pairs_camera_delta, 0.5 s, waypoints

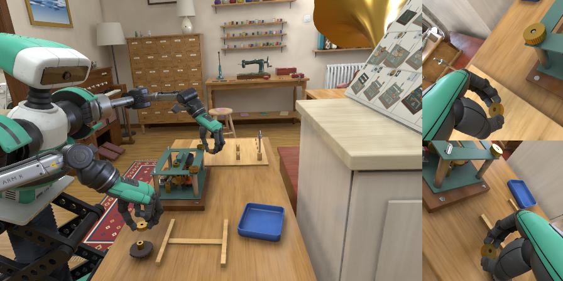R -160 193 657, 5 94 32, 94 -16 31, 18, tips 15 27 124, 24 59 125, 6 61 125, -9 41 57, -21 40 52. L 2 34 1058, 5 94 32, -86 -12 49, 18, tips 15 -29 124, 24 -61 125, 6 -63 125, -10 -42 56, -22 -42 51. Base. Camera 435, -6 -94 -33

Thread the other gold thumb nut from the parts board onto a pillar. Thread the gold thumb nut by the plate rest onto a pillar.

R: position x=-4 y=-86 z=+33 rotation rx=-0.2 ry=-5.3 rz=-2.0 grip=-15 thumb thumb_x=+1 thumb_y=+12 thumb_z=-3 index index_x=-1 index_y=-6 index_z=-2 middle middle_x=+0 middle_y=-5 middle_z=-2 ring ring_x=-1 ring_y=+1 ring_z=-1 little little_x=+0 little_y=+0 little_z=+0 | L: position x=-64 y=-46 z=-69 rotation rx=+0.4 ry=+5.7 rz=+1.9 grip=-15 thumb thumb_x=+0 thumb_y=-14 thumb_z=-4 index index_x=-1 index_y=+6 index_z=-2 middle middle_x=-1 middle_y=+8 middle_z=-3 ring ring_x=+0 ring_y=+0 ring_z=+0 little little_x=+1 little_y=+0 little_z=+1 | base forward=+0 left=+0 turn_left=+0.0
